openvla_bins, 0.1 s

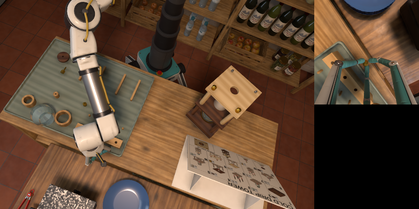R -263 215 988, -14 39 91, -98 6 -18, 15, tips 0 -13 200, 12 7 199, -12 8 201. Base. Camera 1037, 15 -38 -91

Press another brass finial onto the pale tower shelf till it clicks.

128 127 125 128 128 128 1 128 128 128 128 128 128 128 128 128 128 128 128
